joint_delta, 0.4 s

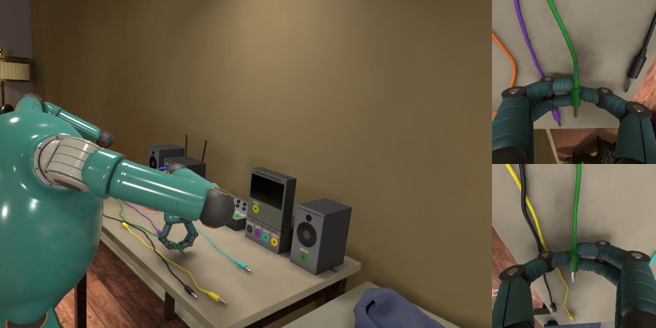R joints 66 52 -64 123 73 -99 87, 343 -166 24, 0 -13 -99, 100 -8 1, 6, tips 0 -12 128, 12 11 129, -12 11 130. L joints 53 99 -68 111 86 -68 25, 344 492 27, -1 13 -99, -100 6 1, 6, tips 0 15 129, 12 -8 130, -12 -9 131. Torso joints 485. Base. Camera -238 -1085 554, 66 72 -22, 75 -65 9

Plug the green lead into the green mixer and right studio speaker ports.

R599543502487603486384494t500515490i500487493m500485492 L549520554546579490577494t500484489i500514491m500515491 B500500500
